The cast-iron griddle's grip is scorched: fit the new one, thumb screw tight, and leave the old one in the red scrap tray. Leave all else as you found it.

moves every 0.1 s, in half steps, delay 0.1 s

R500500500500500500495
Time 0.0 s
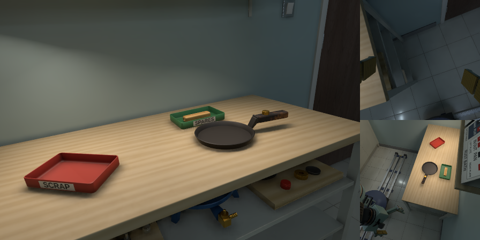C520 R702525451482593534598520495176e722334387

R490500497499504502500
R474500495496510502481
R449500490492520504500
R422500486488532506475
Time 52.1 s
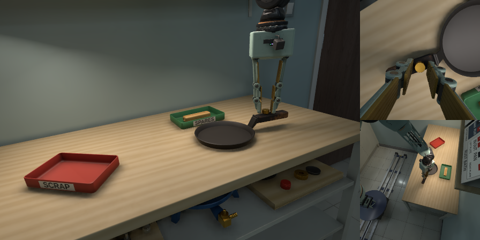C520 R570558426500600500407500536033e626380380

R500500500500582500500
R500500500500582500500
R498500499500582500500
R500500500500580500500
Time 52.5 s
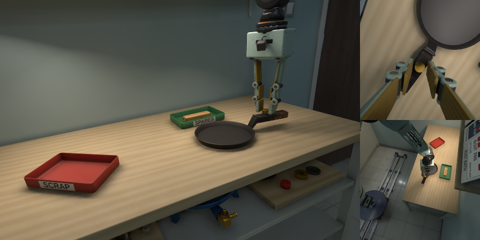C520 R570558426500600500445500583033e626380380

R500500500500580500500
R500500500500582500500
R500500500500582500500
R500500500500580500500
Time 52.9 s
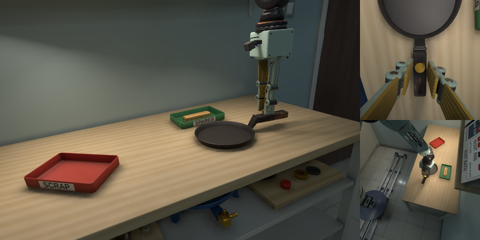C520 R570558426500600500502500600033e626380380

R500500500500582500500
R500500500500564500500
R500500500500530500500
R500500500500506500500
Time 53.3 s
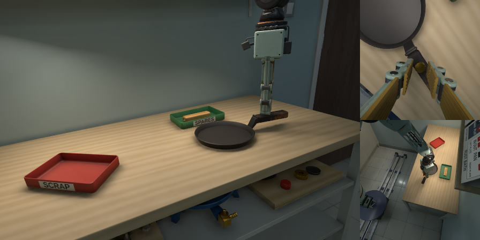C520 R570558426500600500545500589033e626380381

hold
hold
R500500500500500500480
hold
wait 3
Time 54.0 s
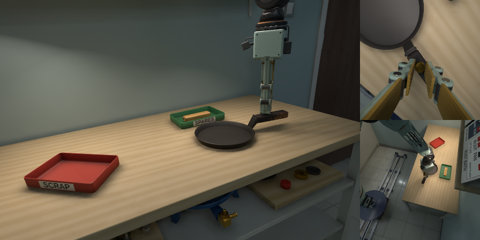C520 R570558426500600500545500589023e626380380

hold
R500498500
R500494500
R500494500500482500500
R500492500500450500500
R500492500500428500500
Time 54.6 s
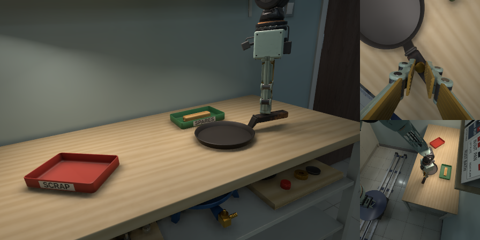C520 R570558426500600500536500593022e626380380

R500494500500420500500
R500496500500420500500
R500494500499420502500
R500494500500422500500
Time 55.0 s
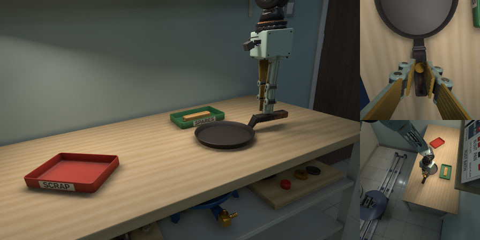C520 R570558426500600500478500597022e626380381

R500494500500422500500
R500496500500420500500
R500494500500420500500
R500494500500420500500
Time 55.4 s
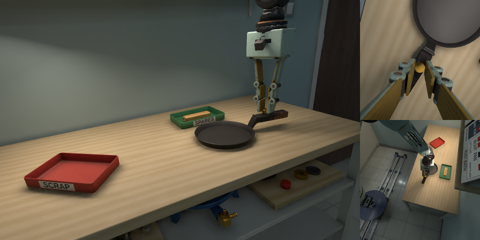C520 R570558426500600500427500568022e626380381

R500494500500420500500
R500496500500420500500
R501496498500420500500
R500494500500422500500
